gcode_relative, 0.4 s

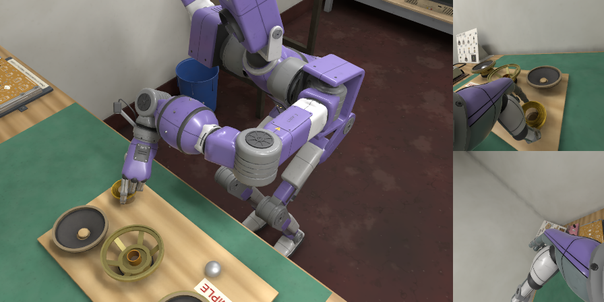R 468 -234 473, 89 45 -9, 45 -89 -4, 96, tips 15 -12 123, 21 106 124, 4 106 125, -13 107 122. L 596 -20 52, 25 -23 -94, -68 -73 0, 39, tips 15 -10 125, 16 -85 126, 6 -44 66, -10 -41 60. Base. Camera 874 630 863, -48 -50 -72, -72 69 0

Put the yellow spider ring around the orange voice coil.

T2 G91 G1 X6.9 Y29.8 Z52.2 A-0.1 B-0.1 C2.8 S24.1
